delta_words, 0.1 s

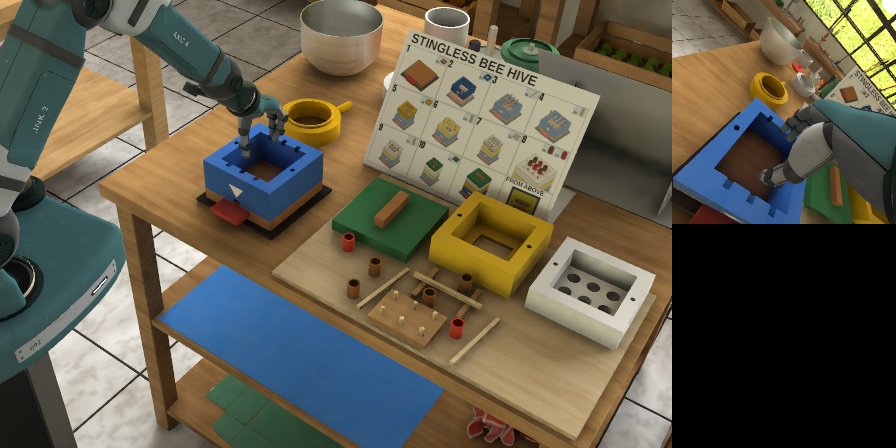R -114 915 1285, 0 100 2, 60 -2 80, 63, tips 15 6 125, 20 89 126, 4 78 122. Base. Camera 1053, 2 66 75, 100 -4 0

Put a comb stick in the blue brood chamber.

R right 0 open 4t500483499i495514499m502465456 B500500500
